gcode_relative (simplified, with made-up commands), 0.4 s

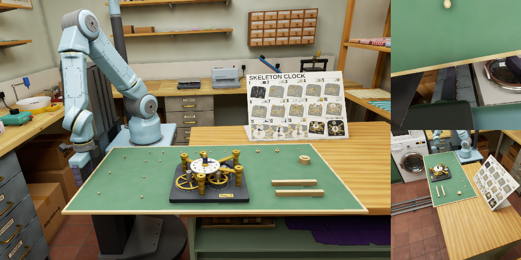R -69 -344 17, -1 -1 -100, -1 -100 1, 72. Base. Camera 366 -1121 482, -6 92 -38, 100 4 -5

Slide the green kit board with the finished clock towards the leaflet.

G91 G1 X44.1 Y2.3 Z0.6 A0.1 B0.3 C0.3 S72.0
M100 (base) 0.0 0.0 0.1
